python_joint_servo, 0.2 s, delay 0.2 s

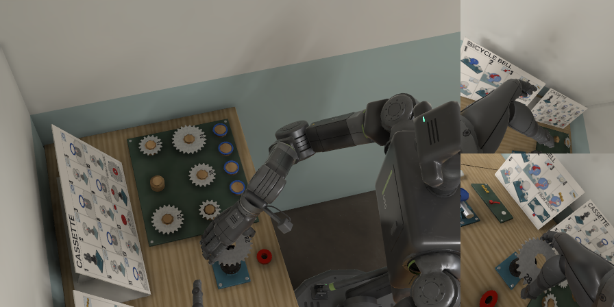R joints 46 16 -47 115 34 -97 28, 428 -21 149, -2 -2 -100, 83 55 -3, 96, tips 15 -10 123, 21 117 117, 4 115 120, -13 113 118, -28 110 98. L joints 54 36 -5 103 60 -90 95, 554 217 415, 34 -88 -34, -80 -46 39, 96, tips 15 12 123, 21 -106 124, 4 -106 125, -13 -107 122, -28 -104 102. Torso joints 367. Base. Camera 468 662 1703, -2 -52 -85, -100 2 1
right.servo_j([0.799, 0.281, -0.822, 2.004, 0.587, -1.690, 0.487])
right.gripper.move(0.096)
right.move_thumb(0.015, -0.010, 0.123)
right.move_index(0.021, 0.117, 0.117)
right.move_middle(0.004, 0.115, 0.120)
right.move_ring(-0.013, 0.113, 0.118)
right.move_little(-0.028, 0.110, 0.098)
left.servo_j([0.946, 0.621, -0.090, 1.802, 1.054, -1.568, 1.654])
left.gripper.move(0.096)
left.move_thumb(0.015, 0.012, 0.123)
left.move_index(0.021, -0.106, 0.124)
left.move_middle(0.004, -0.106, 0.125)
left.move_ring(-0.013, -0.107, 0.122)
left.move_little(-0.028, -0.104, 0.102)
torso.move(0.367)
base.move(0.000, 0.000, 0.000)

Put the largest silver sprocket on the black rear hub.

right.servo_j([0.762, 0.279, -0.849, 2.000, 0.550, -1.655, 0.491])
right.gripper.move(0.095)
right.move_thumb(0.014, 0.006, 0.126)
right.move_index(0.020, 0.111, 0.119)
right.move_middle(0.004, 0.109, 0.121)
right.move_ring(-0.012, 0.108, 0.120)
